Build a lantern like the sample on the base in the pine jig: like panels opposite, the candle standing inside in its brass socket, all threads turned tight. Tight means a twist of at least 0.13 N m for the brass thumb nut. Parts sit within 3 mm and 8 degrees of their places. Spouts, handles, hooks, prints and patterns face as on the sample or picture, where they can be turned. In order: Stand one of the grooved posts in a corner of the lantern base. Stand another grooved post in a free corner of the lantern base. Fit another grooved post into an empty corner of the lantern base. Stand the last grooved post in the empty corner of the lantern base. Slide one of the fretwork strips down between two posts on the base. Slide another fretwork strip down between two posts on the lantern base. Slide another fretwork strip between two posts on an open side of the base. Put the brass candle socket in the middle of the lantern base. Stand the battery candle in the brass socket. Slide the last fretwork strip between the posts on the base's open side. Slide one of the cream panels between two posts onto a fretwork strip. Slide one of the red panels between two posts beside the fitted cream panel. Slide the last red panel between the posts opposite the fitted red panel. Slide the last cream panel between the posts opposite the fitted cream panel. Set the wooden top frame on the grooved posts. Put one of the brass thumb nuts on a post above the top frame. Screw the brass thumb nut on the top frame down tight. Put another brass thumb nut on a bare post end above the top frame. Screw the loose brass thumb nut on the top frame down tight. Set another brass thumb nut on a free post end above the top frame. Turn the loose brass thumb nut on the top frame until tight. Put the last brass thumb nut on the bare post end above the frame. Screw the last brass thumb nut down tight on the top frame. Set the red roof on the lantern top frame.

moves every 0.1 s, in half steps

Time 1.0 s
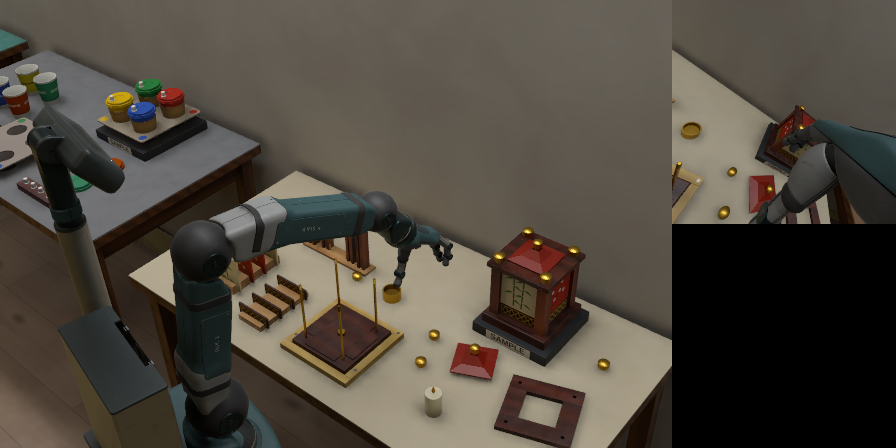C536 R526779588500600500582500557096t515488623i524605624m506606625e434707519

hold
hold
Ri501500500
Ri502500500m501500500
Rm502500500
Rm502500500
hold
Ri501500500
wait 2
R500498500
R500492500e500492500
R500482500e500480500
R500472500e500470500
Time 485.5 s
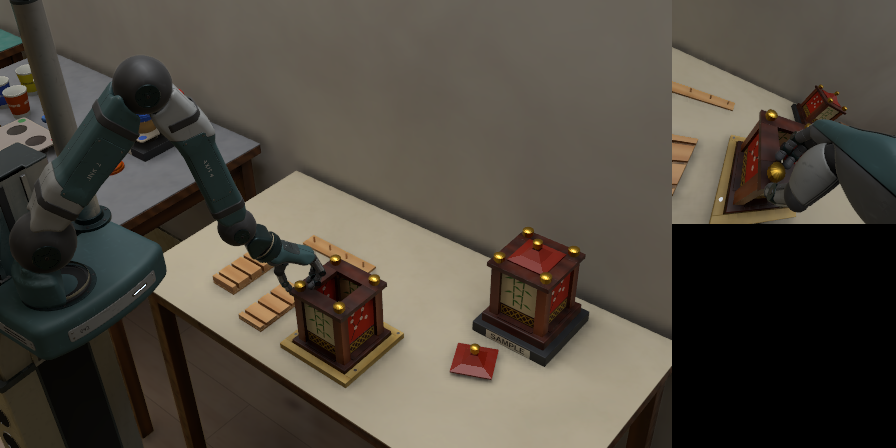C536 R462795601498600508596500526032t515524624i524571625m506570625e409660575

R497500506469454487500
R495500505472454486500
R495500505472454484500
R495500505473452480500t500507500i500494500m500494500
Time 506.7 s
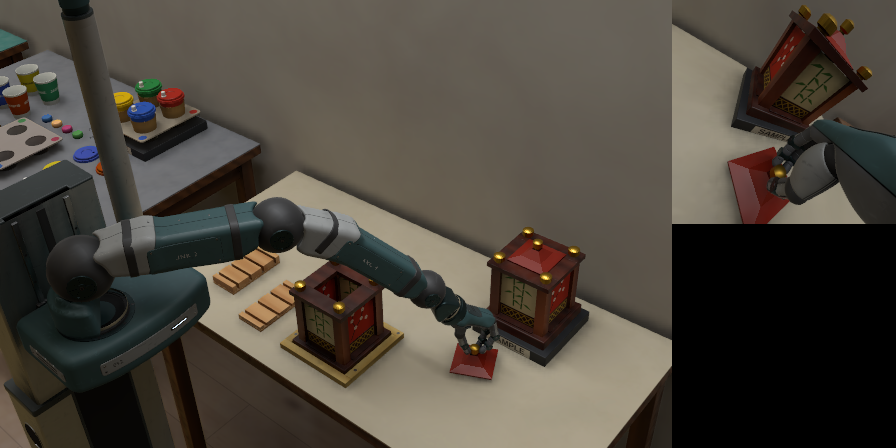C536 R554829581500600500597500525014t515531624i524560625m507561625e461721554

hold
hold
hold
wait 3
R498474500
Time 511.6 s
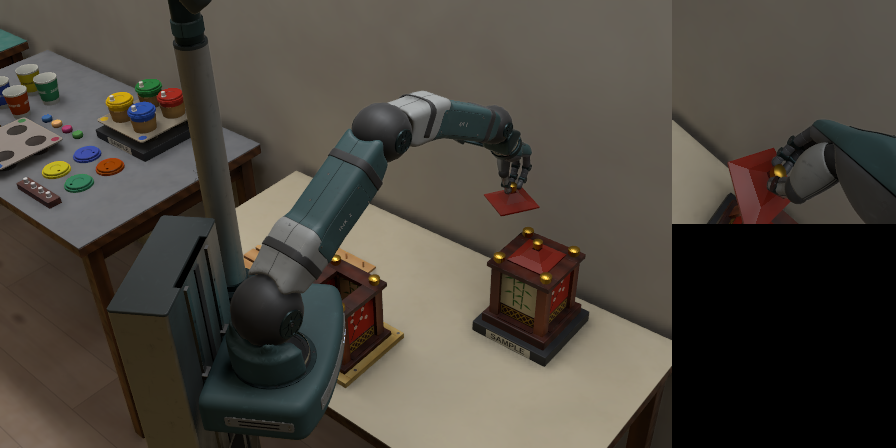C536 R580764639500600500567500574013t515532624i524560626m506560625e508678553

B521501519
R498498498 B510501509
R499496496
R498496498
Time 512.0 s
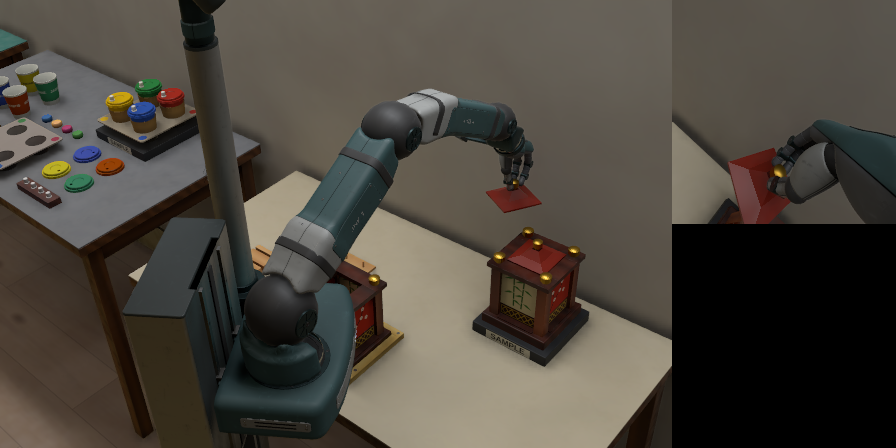C536 R582764641500600500565500576013t515532624i524560626m506560625e512678554

hold
hold
hold
hold
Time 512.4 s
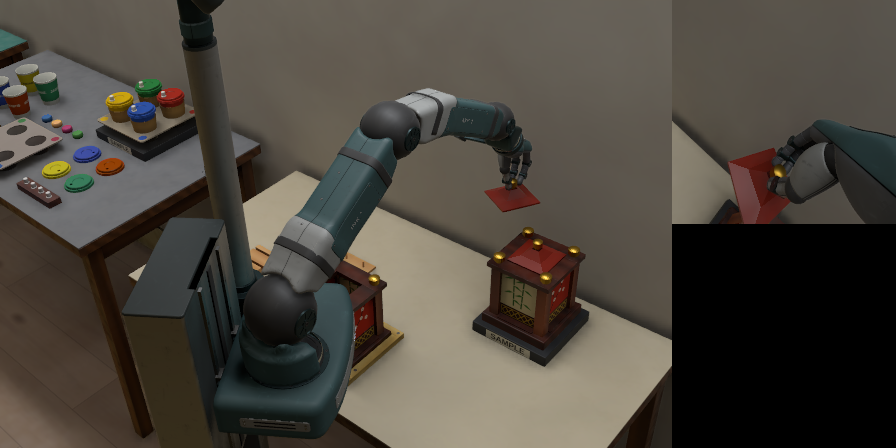C536 R581763641500600500565500576013t515532624i524560626m506560625e512678555

hold
hold
hold
R475502490500498500500 B500500500
R447508478500496500500
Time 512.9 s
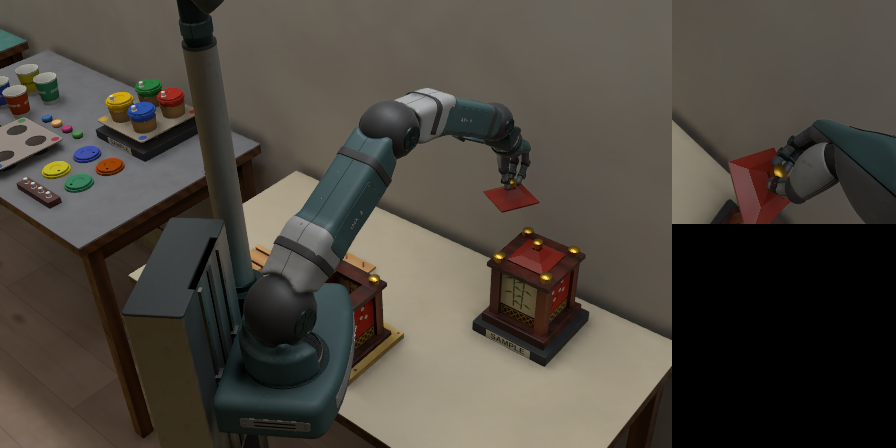C536 R579764641500600500565500576013t515532624i524560626m506560625e511676554

R420510468500494500500
R404514462500492500500
R397516459500490500500
R395518458498488500500
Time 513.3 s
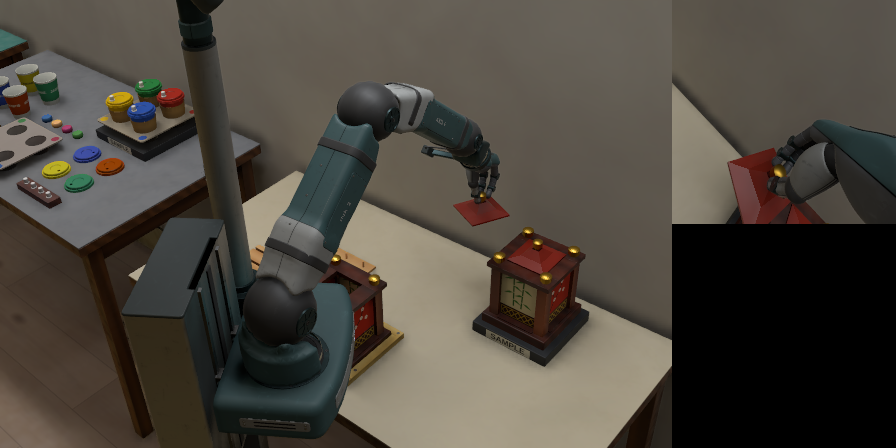C536 R561767633501600501560499580013t515532624i524560626m506560625e502665549

R395516460498488502500
R395518460500488502500
R395518460500488502500t500510497i499494498
R395516460498486502500
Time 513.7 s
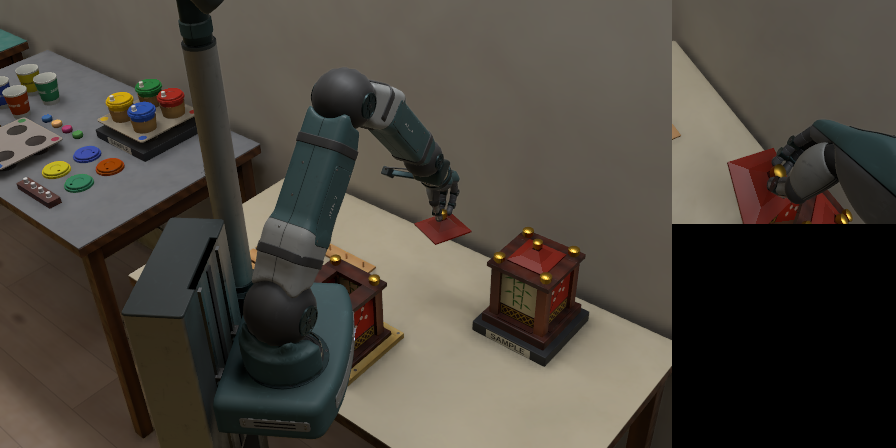C536 R538771625501600501553499585013t515532624i524560626m506560625e493657545

R394516462498486500500
R395518460500484500500
R395518460500484502500
R394518462498482502500
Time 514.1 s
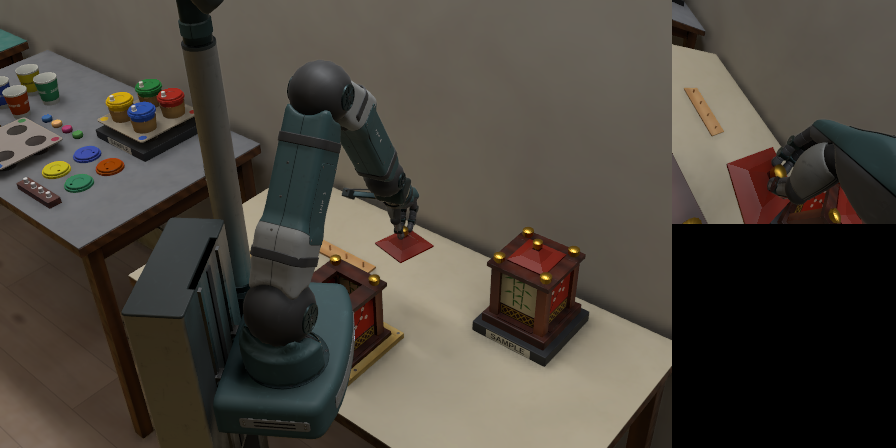C536 R517775616501600500543499590013t514532624i524559626m506560625e485651541

R392518462498480502500
R393516460500480500500
R395516460500480500500
R400518463500480502500
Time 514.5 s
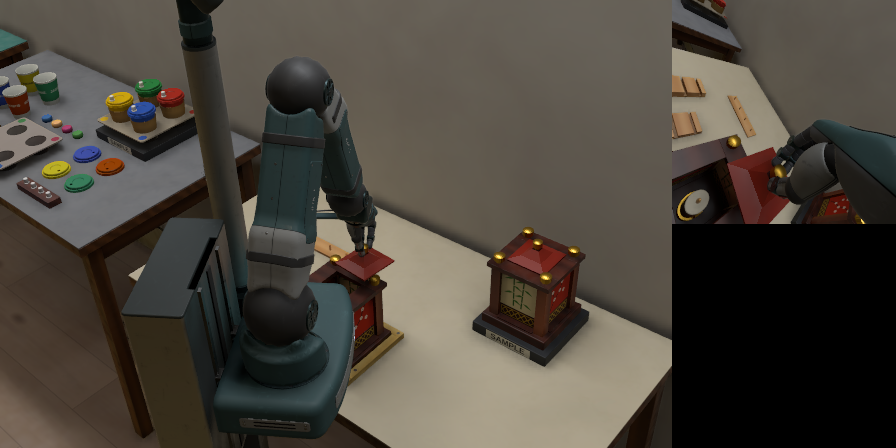C536 R495779608501600500529499596013t514532624i524559626m506560625e477648539

R423524475500484502500
R448530484500488502500
R471528492
R488518498
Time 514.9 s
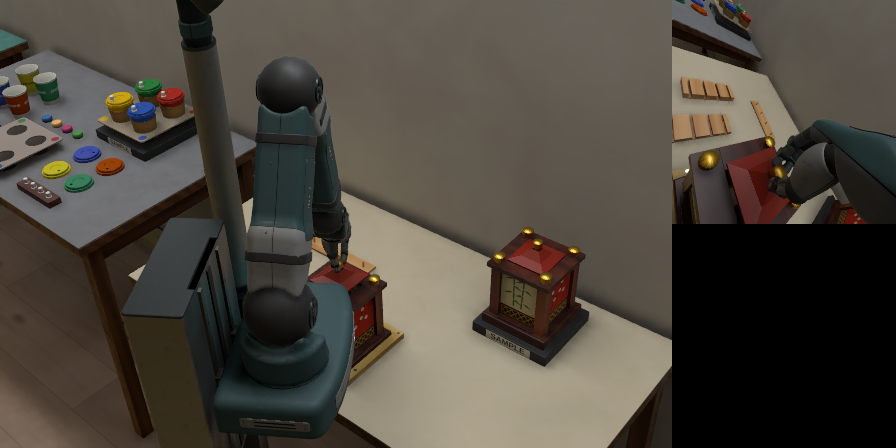C536 R483784603501600500521500598013t514532624i524559626m506560625e474650542

R496508501
hold
Rt502510497
hold
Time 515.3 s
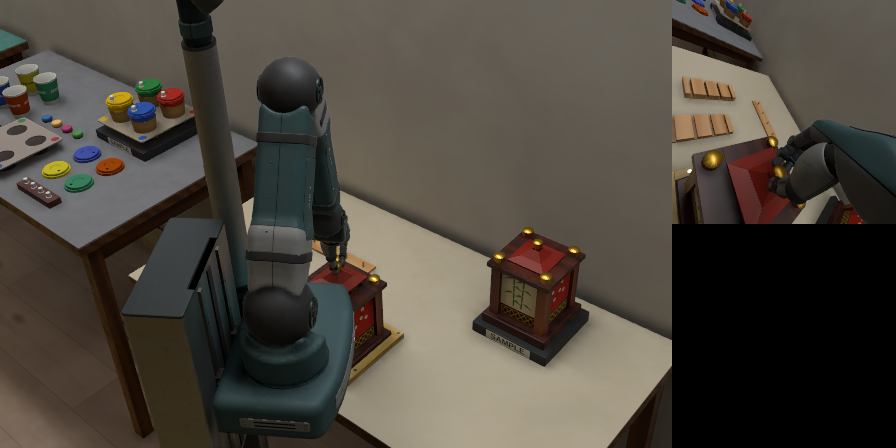C536 R483785604500600500521500598013t514532624i524559626m506560625e474651544

hold
hold
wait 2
R502498498
hold
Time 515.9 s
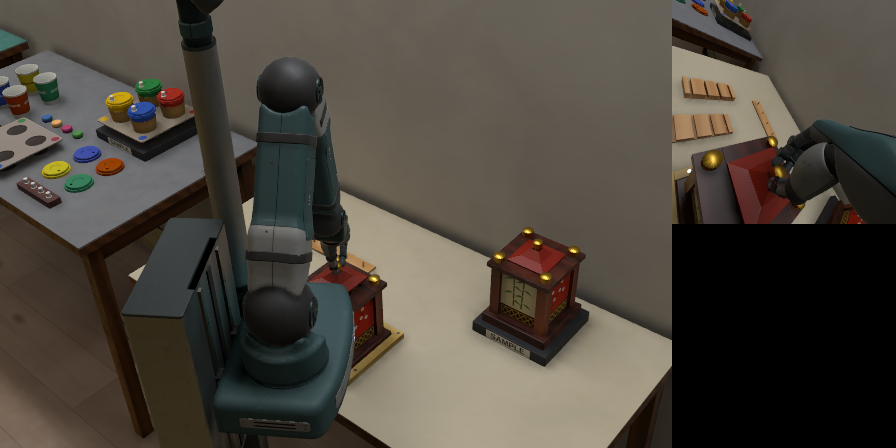C536 R483785604500600500521500598013t515532624i524559626m506560625e474651543

hold
hold
R498502498502500500500
R498506498504500501500
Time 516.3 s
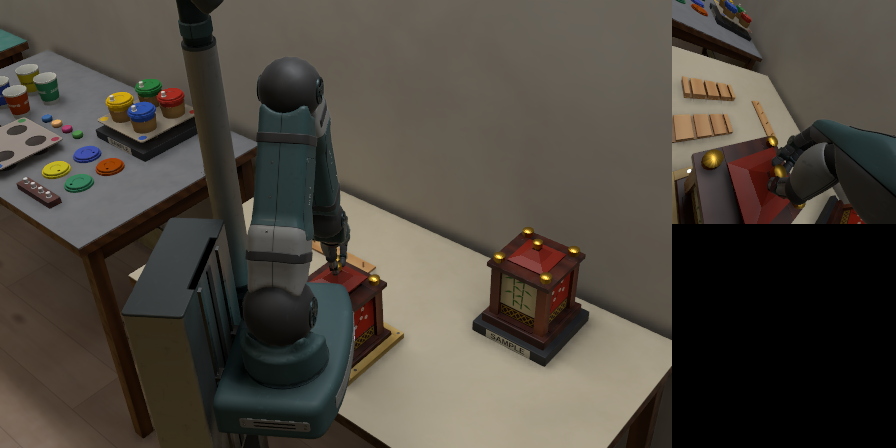C536 R483786603500600501521499598013t515532624i524559626m506560625e474651544

R498508498504502501500
R500506498
R500508498502500500500
R500510498
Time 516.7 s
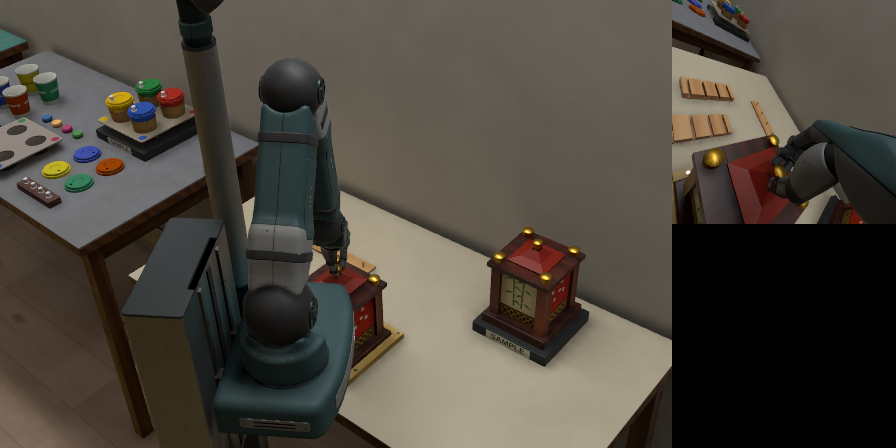C536 R483788603500600503522497598013t515532624i524559626m506560625e474652545

R500512498
R500510500
hold
hold
R500502500
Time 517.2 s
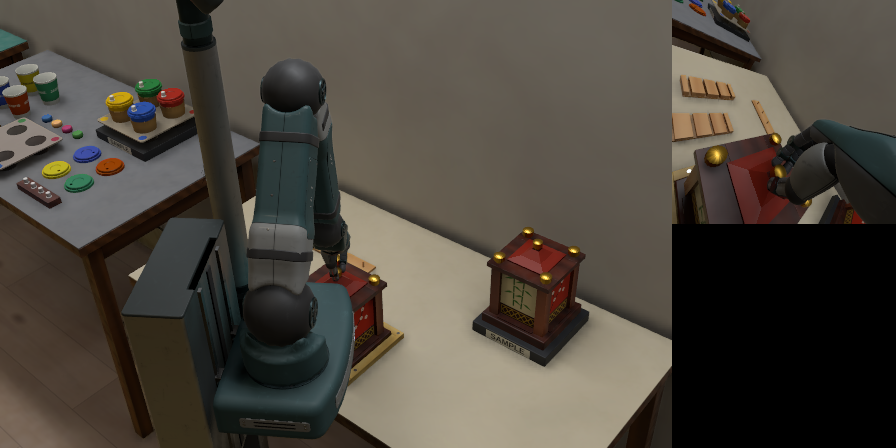C536 R483789603500600503521497598013t515532624i524559626m506560625e475653547

hold
hold
R500500500
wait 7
Rt502509498m500496499
Rt501505499i499497499m500498499
Rt500499500i500501500m500501500
Rt500498500i500503500m500502500
Rt500496500i500504500m500504500
Rt500492500i500511500m500509500
Rt500494500i500509500
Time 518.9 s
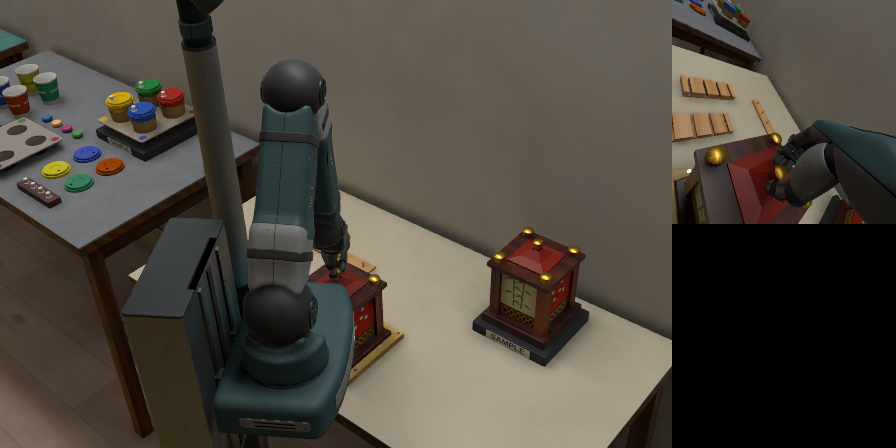C536 R483789603500600503521497598020t515528624i524563626m506563625e475653547

Rt500497500i500505500
hold
hold
Rt501500500
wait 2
R500478500
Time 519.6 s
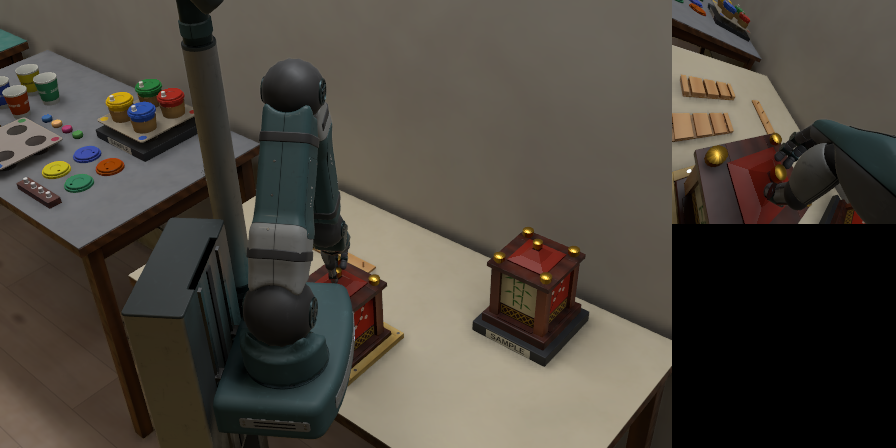C536 R483789603500600503521497598031t515523624i524570626m506570626e475653547

R500454498
R500440498
R500432498
R500420500
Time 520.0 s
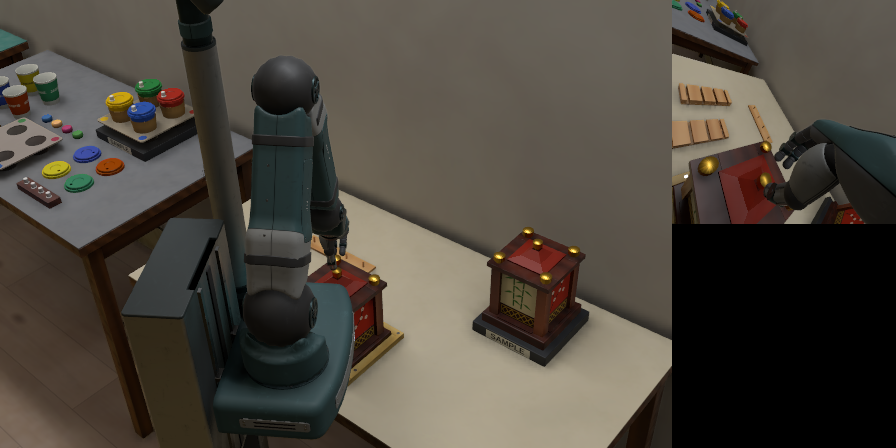C536 R483780603500600503521497598031t515523624i524570626m506570626e472646536

R500412500
R500426500
R500452500
R500478502
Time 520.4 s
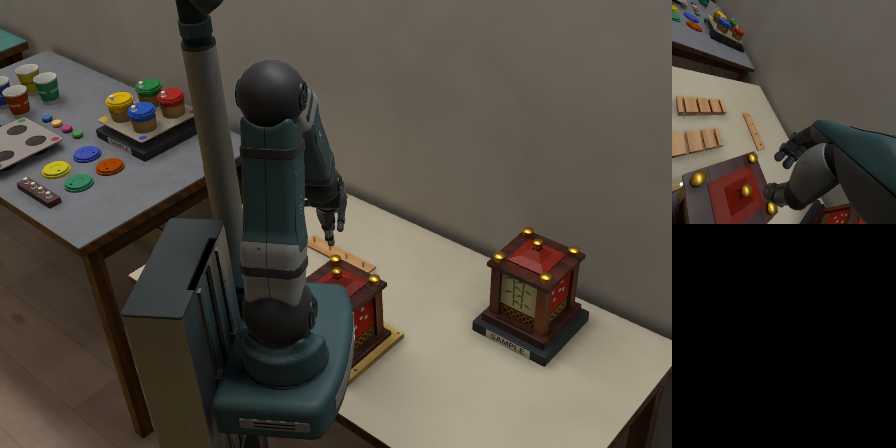C536 R483763603500600503521497598031t515523624i524570626m506570626e469641521

hold
hold
hold
hold
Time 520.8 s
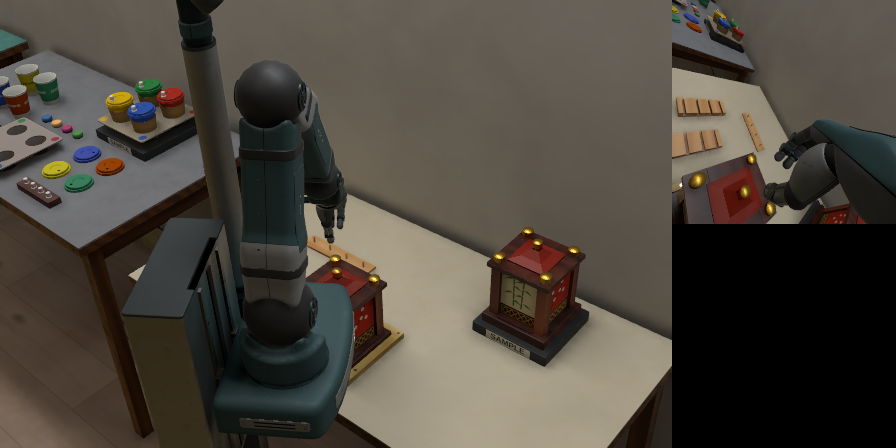C536 R483762603500600503521497598031t515523624i524570626m506570626e469641520

hold
hold
hold
hold
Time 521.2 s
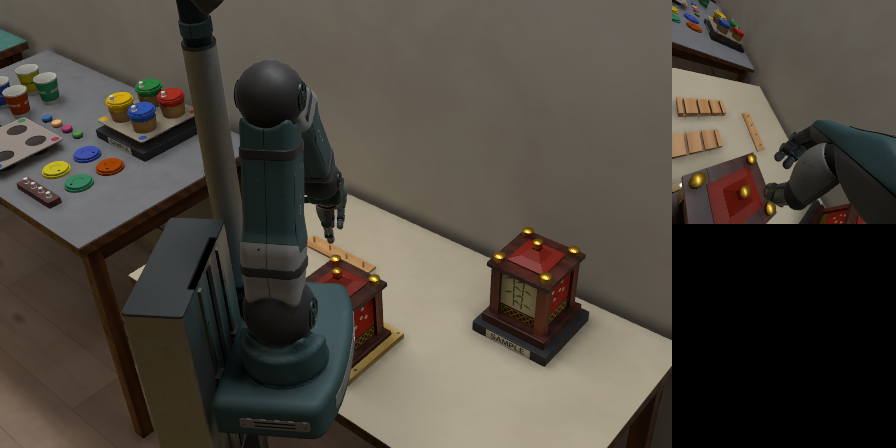C536 R483762603500600503521497598031t515523624i524570626m506570626e469641520

done
